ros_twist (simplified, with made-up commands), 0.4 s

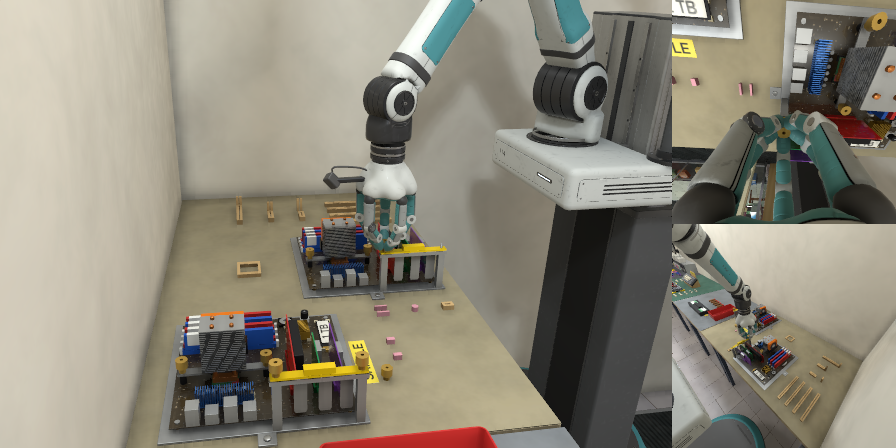R 494 183 907, 0 1 -100, -78 -62 0, 12, tips 0 -12 147, 11 -4 146, 8 12 146, -10 12 147, -13 -5 147. Base. Camera 760 1122 1332, -17 -91 -38, -98 18 1

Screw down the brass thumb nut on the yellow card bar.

twist: {linear: {x: 0.000, y: 0.000, z: 0.000}, angular: {x: 0.00, y: 0.00, z: 0.00}}
gripper: {position: 0.016}
thumb: {thumb_x: 0.000, thumb_y: -0.040, thumb_z: 0.016}
index: {index_x: 0.045, index_y: -0.012, index_z: 0.022}
middle: {middle_x: 0.029, middle_y: 0.033, middle_z: 0.019}
ring: {ring_x: -0.024, ring_y: 0.038, ring_z: 0.021}
little: {little_x: -0.046, little_y: -0.018, little_z: 0.026}
cmd_vel: {linear: {x: 0.000, y: 0.000}, angular: {z: 0.000}}
